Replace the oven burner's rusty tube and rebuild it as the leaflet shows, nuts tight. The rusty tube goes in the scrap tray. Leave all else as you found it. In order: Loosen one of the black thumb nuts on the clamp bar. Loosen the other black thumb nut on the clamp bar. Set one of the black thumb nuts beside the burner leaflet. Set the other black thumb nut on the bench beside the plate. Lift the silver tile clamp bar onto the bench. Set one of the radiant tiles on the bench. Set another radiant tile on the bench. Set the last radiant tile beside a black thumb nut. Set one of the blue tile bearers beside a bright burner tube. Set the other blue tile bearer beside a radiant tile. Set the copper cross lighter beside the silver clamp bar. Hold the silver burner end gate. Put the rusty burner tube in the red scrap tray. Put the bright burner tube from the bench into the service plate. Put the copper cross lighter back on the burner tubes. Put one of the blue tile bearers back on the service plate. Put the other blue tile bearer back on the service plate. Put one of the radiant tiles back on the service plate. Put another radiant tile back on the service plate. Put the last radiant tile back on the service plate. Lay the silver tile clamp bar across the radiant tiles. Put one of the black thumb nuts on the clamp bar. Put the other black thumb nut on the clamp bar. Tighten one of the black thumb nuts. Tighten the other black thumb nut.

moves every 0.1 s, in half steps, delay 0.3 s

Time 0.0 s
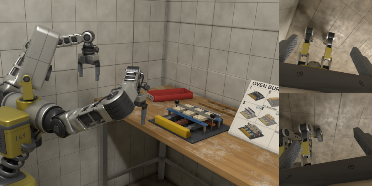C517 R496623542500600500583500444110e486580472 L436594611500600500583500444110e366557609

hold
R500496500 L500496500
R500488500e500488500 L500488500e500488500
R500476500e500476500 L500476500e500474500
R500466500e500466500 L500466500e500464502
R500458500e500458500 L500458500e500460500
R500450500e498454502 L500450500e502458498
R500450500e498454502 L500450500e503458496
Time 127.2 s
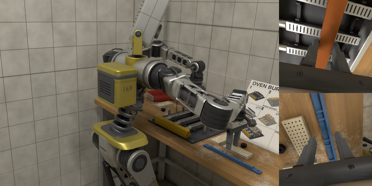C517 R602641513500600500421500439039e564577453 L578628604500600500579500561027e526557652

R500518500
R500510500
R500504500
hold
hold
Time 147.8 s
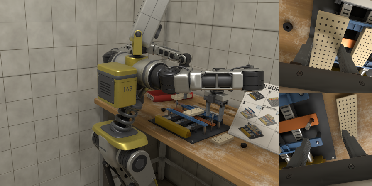C517 R598629564500600501561501421065e603562491 L565621625500600500561500420049e511556668

R510524487 L496526497
L498512500
R500502500 L500502500
hold
hold
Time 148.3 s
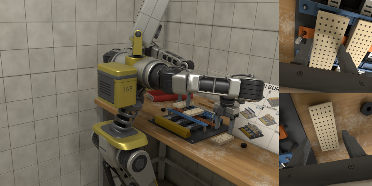C517 R605639555500600500561500421065e600566485 L566630619500600500561500421049e514560666

hold
R500512500 L500506500
R500524500e503502507 L500514500
R502534500e505502507 L500520500
R502538500e505508509 L498520500
R500534500e505510509 L500514500
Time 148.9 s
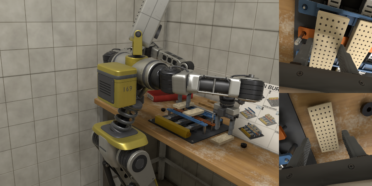C517 R605641555500600500561500421065e601566486 L566631618500600500561500421049e514561666

R500524500e503508505 L500508500
R500514500e501502504 L500504500
R500510500
hold
R500502500
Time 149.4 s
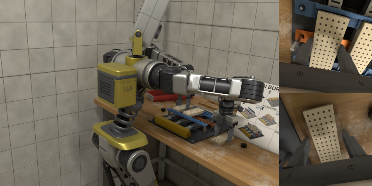C517 R605649555500600500561500421065e602568488 L566635619500600500561500421049e515562666

R500500500500500500460
R500500500500500500460
R500500500500500500460
R500500500500500500490
R500500500500500500490
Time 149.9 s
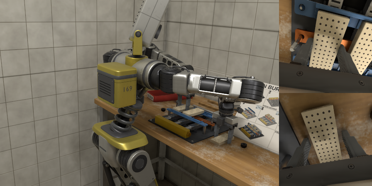C517 R605650555500600500561500421049e602568489 L566635618500600500561500421049e515562666

R500500500500500500490
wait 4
L500500500500502500516
hold
hold
hold
L500490500
L500472500
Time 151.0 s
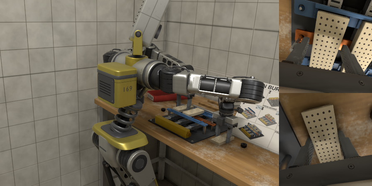C517 R605650555500600500561500421049e602568489 L566635618500600500560500420065e515562666

L506466501500494500500
L516472498500486500500
L529484498500480500500
L536494504500472500500
L533500511500466500474
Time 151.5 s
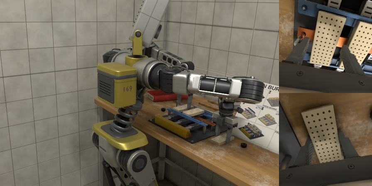C517 R605650555500600500561500421049e602568489 L568629618500600500564500424065e515560665

L527502520500466500500e507496493
R498488500 L519500531500466500500
R498470502 L512496540500466498500
R495446509 L507496546500466498500
R487424520 L507496550500466500500
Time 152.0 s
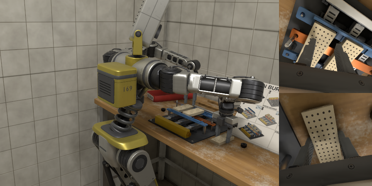C517 R605649555500600500561500421049e602568488 L576628623499600500584500446039e518559663

R479412533500500500500 L507496550500466500500
R473412542 L507496546500466500500
R467424554500500500500 L507498544500466500500
R463444567e520462568 L510500542500466500500
R459466579e521468584 L512500540500466500500
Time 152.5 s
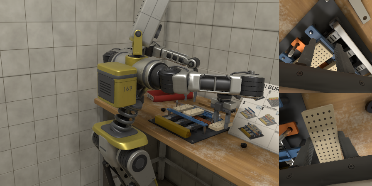C517 R601629562500600500561500421049e603562491 L578627636500600500597500477039e514559666

R459488585e518478596 L512500540500466500500
R464510577e513492589 L512500540502466500500
R474526563e507504572 L512502540502466500500
R488536541 L512500540500466498500
R499540520 L510500542500466500500
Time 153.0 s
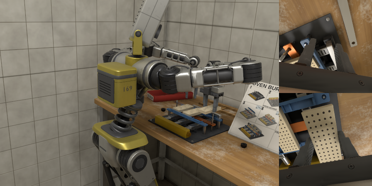C517 R590622583501600500561499421049e608555514 L581627647500600500599500510039e513560667

R503530507 L510500542500466500500
L510500540500466500500
L510500540500466500500
L508502538500468500500
R500500500 L507506531500474500500
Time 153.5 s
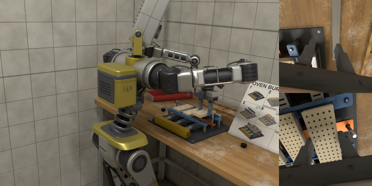C517 R589630589500600500561500421049e609559521 L584627659500600500591500542039e513561667

L507512523502482498500
L504512513502490498500
L501506504500496500500
hold
hold
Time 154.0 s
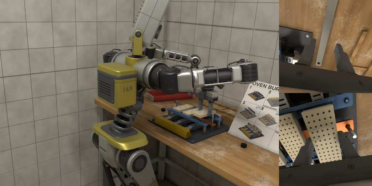C517 R589630589500600500561500421049e609559521 L586629666500600500579500561039e514563666

R500506500 L500514500
R500514502 L500530500
R500520502 L500548500
R500520500 L500560500500502500500
R500514500 L498562498
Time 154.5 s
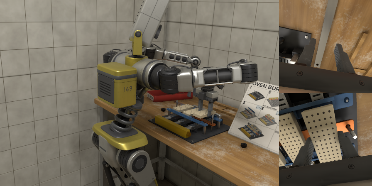C517 R589631589500600500561500421049e609559522 L586633666500600500579500561039e515565666

R500508500 L498556498
R500504500 L500542500
L500530500
L500518500
L500510500
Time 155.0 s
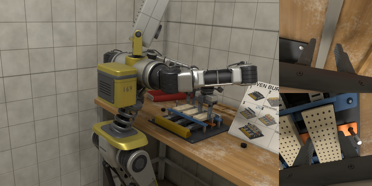C517 R589635589500600500561500421049e609561522 L586648666500600500580500561039e516573664

L500506500
hold
hold
L500498500500500500461
hold
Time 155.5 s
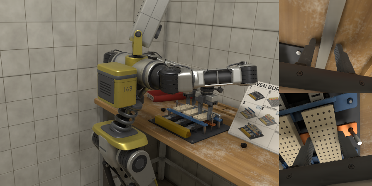C517 R589635589500600500561500421049e609561522 L586651666500600500580500561039e517575664

hold
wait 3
R500500500500500500516
hold
hold
hold
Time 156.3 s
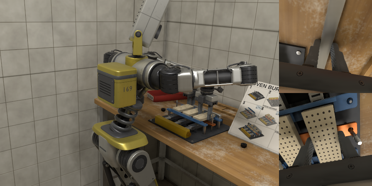C517 R589635589500600500561500421049e609561522 L586651666500600500580500561023e517575664

R500490500 L500490498
R500472500 L501472496
R498454500 L501452480e499462504
R496444501e498488498 L503438454e500454502
R505450491500500500475e497476483 L502436434
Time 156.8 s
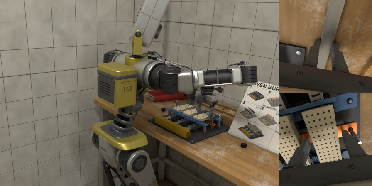C517 R589633589500600500561500421065e609560522 L586649666500600500580500561023e516573664

R521468471e493474465 L500440421
R536484451 L495446412500498500500
R551496433 L490454407
R559504422 L486462407
R559512420 L482468406
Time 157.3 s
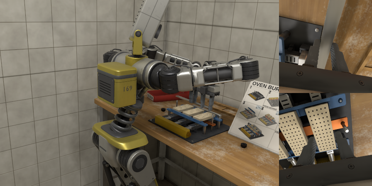C517 R592622585500600500561500421040e608555513 L586634650500600500579500561023e517562664

R559520420 L482470404e516470478
R559526420 L483474402e520472473
R559532422 L482476404e523478469
R558536426 L482478410e523482467
R556538428 L485486429e521488471
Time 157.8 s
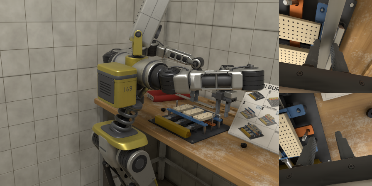C517 R608624564500600501561500421040e602561490 L582624624500600500579499561023e521555658

R551538431 L489500452e515496480
R541536446 L494506473
R528532466
R515524482 L500500498
hold
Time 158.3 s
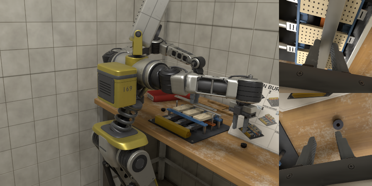C517 R624636543500600501561500421040e595566477 L577622604500600500579500561023e525552652

hold
hold
hold
hold
R500500502
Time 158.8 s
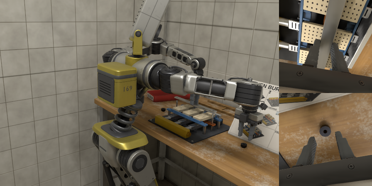C517 R626639540500600500561500421040e595567477 L577622604500600500579500561023e526552652

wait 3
L500506500
L500514502500502500500
L500520500
L500522500
L500524500
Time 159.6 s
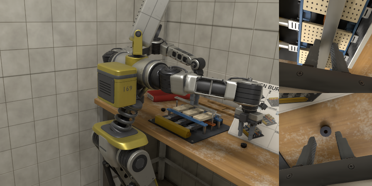C517 R626639540500600500561500421040e595567477 L577623604500600500579500561023e526553652

L500524500
L500518500
L500510500
hold
hold
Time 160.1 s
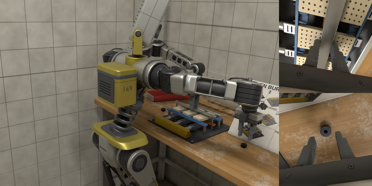C517 R626639541500600500561500421040e595567477 L577630604500600500580500561023e527557652

hold
L500500500500500500516
hold
hold
hold
L500490502500498500500
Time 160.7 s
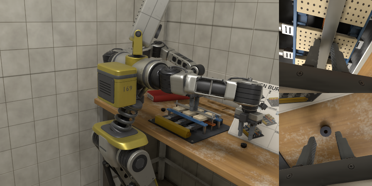C517 R626639540500600500561500421040e595567477 L578631604500600500580500561039e527557652

L497474504500496500500
L491468509500490500500
L481474519500480500500
L473482530500472500500
L470490534500466502500
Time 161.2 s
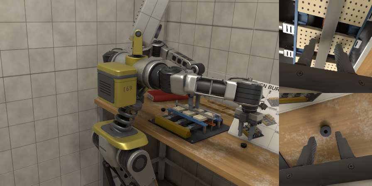C517 R626639540500600500561500421040e595567477 L577627604500600500578500563039e525555653

L469494534500464502500
L469494534500464500500
L468494536500464500500
L468496536500464502500
L468496536500464502500e464484523
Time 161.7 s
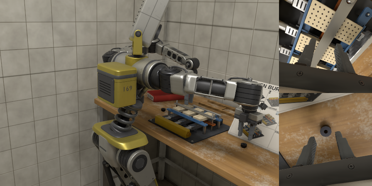C517 R626639540500600500561500421040e595567477 L569624613500600500556500583039e517551661

L468496538502464500500
L468496540502464500500
L468498540500464500500
L469500542500464500500
L470500540500464500500
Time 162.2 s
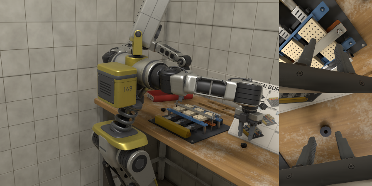C517 R626639540500600500561500421040e595567477 L561622623500600500524500597039e506547668

L470502538500464502500
L470504536500464502500
L472508534500464500500
L475514533500464500500
L476522535500464500500
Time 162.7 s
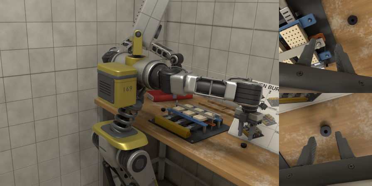C517 R626639540500600500561500421040e595567477 L552623634500600500489500599039e494547674

L476532535500464500500
L476540535500466500500e474510510
L478546535500468500500e478514509
L481546529502472500500
L487540520502480500500
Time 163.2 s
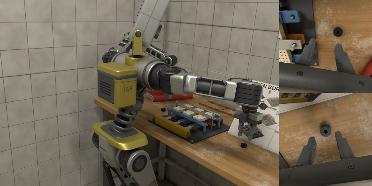C517 R626639540500600500561500421040e595567477 L545629644500600499455501589039e485550678

L494526511500490500500
L497512506500496500500
hold
hold
hold
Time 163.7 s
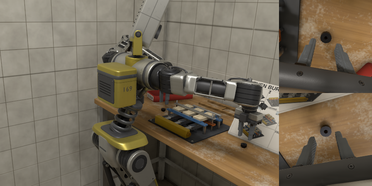C517 R626639541500600500561500421040e595567477 L541639650500600500439500579039e483554680

hold
R500512500 L500512500
R500524500 L500524498
R500534500 L500534498
R500540498 L500540500
R500534498 L500534500
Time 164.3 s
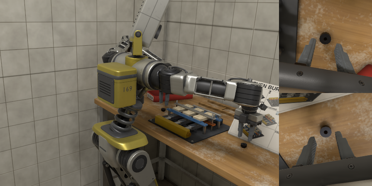C517 R626641541500600500561500421040e595568477 L541641650500600500439500579039e484555680

R500524500 L500524500
R500516500 L500516500
R500510500 L500510500
R500504500 L500504500
hold
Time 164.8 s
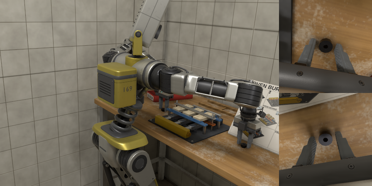C517 R626649540500600500561500421040e597569479 L541649649500600500439500579039e486560680

L500500500
R500500500500500500460 L500500500500500500461
hold
hold
hold
R500490502 L502490500500498500500
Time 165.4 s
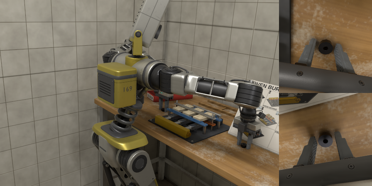C517 R626650540500600500561500421026e597569479 L541650650500600500439500579027e486560680

R497474504500498500500 L502472498500496500500
R490458515500490500500e499484504 L505462495500490500500
R477452531500480500500 L508462489500478500500
R467450545500474500500 L512466486500470500500
R460452552500470502500 L513470482500468500500
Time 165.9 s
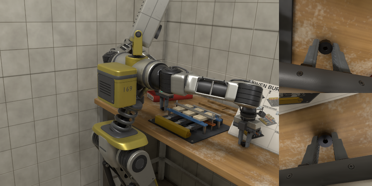C517 R625646541500600500562500422026e596568479 L542646649500600500437500578027e485557680

R459450556500466502500 L513472482500466500500
R459452556500466500500 L515472482498464500500
R459454556500466500500 L515470484500464500500e514478490
R459454556500466500500e517474545 L515470482500466500500e516476488
R457456554500466500500e517470549 L515470482500466500500
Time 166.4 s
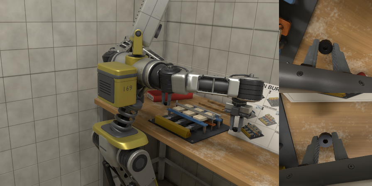C517 R615632554500600500582500442026e601564486 L545637645500600500417500556027e488553679

R457456554500466500500e515472549 L513470484500466500500
R459458554500466502500 L513470484500466500500
R461460553500470502500 L515470482500466500500
R467472543500476500500 L515472482500466500500
R477490529500482500500 L515474482498464500500
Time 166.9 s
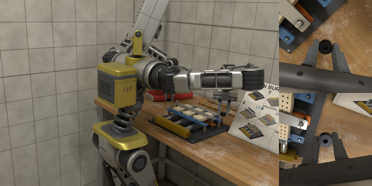C517 R604620570501600500596499472026e605556500 L549629640500600500403500525027e492548676

R487500516502490500500 L515474482498464500500
L515474482500466500500
L513476482500466500500
L515476482500466500500
R500502500 L515476482500466500500
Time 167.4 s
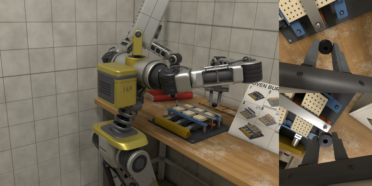C517 R597615579500600500599500489026e607554507 L553621635500600500400500491027e496543672

L515478482500468500500
L512486486500474500500
L508498489500482500500
L505506495500488500500
L502504498
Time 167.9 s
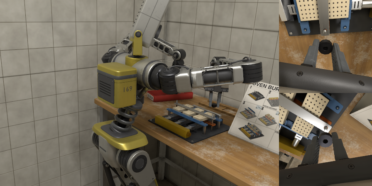C517 R597616578500600500599500489026e607554507 L557615630500600500408500460027e500539668

hold
hold
R500514498500494500500 L500514500500494500500
R500530498500488500500 L500528500500486500500
R500536498500488500500 L500534500500482500500e510504498
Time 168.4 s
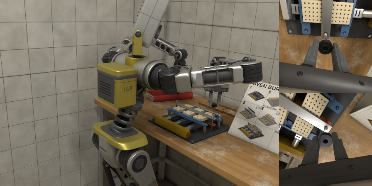C517 R597616578500600500599500489026e607554507 L558615629500600500412500453027e501539668

R498532498500488500500 L500534500500482500500
R498528498 L500530500
R500522500 L500524500
R500518500 L500520500500498500500
R500518500 L500518500
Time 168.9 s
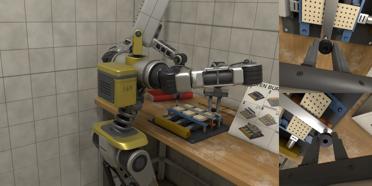C517 R597623578500600500600500499026e607558507 L558623629500600500418500442027e504541668

R500514498 L500514500
R500510498500508500500 L500510500500508500500
R498506498500546500500 L500504500500548500500
R498502498498586500500e500494502 L500504500500588500500
R498502498498604500500 L500504500500604500500
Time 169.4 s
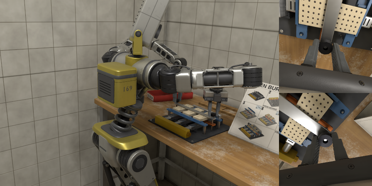C517 R597628578500600500600500498026e608560508 L558628629500600500419500442027e505544668

R500502498500610500500 L500504500500608500500
R500502498500610500500e500496500 L500504500500610500500e499512506
R500502498500610500500 L500504500500610500500
R501502496500610500500 L500504500500610500500
R501502496500610502500e498494500 L500504500500610500500
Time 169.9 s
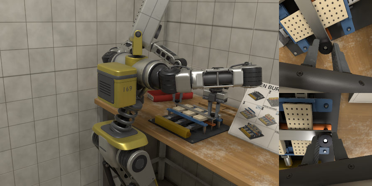C517 R597628578500600500556500417026e608559508 L558628629500600500406500533027e504548670

R501502496500610502500 L500504500500610500500
R501502496500610500500 L500504500500610500500e497512506
R501502496498610500500 L500504500500610500500
R501502496500608500500 L500504500500610500500
R501502496500608500500 L500504500500610500500e497508504
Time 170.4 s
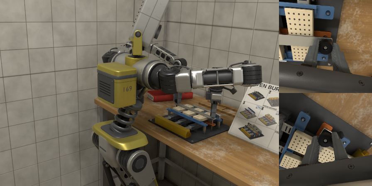C517 R597628578500600501467501406026e608558508 L558628629500600500470500596027e504551671

R501502496498610500500 L500504500500610500500
R499502494498610500500e500496502 L500504500500610500500
R499502494500610502500 L500504500500610500500
R499502494500610502500 L500504500500610500500
R499502494498610502500e499496504 L500504500500610500500
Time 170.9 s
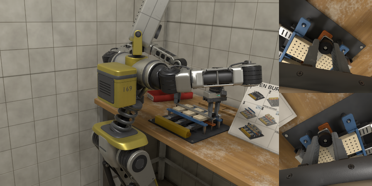C517 R597628579501600500402501481026e608558508 L558628629500600500567500574027e504554672

R499502496498610502500 L500504500500610500500
R499502496498610502500 L500504500500610500500
R499502496498610502500e498494502 L500504500500610500500e500506502
R499502496500610502500 L500504500500610500500
R497502495500608502500 L500504500500610500500
